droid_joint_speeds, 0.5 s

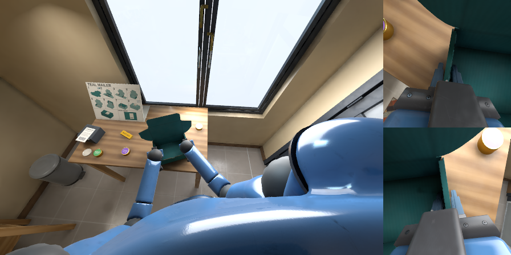R joints -20 0 91 -19 -66 22, 518 -123 25, 49 -14 -86, 0 -99 16, 21. L joints -22 0 91 -19 -66 23, 519 108 28, 50 12 -86, -1 -99 -15, 21. Torso joints 687. Base. Camera 95 -23 862, 55 -17 -82, -30 -95 0

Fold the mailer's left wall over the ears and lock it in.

[0.00, 0.00, -0.01, 0.00, 0.00, 0.00, 0.78, -0.02, 0.02, -0.09, -0.03, 0.05, 0.05, 0.79, -0.001, 0.000, 0.000, 0.002]
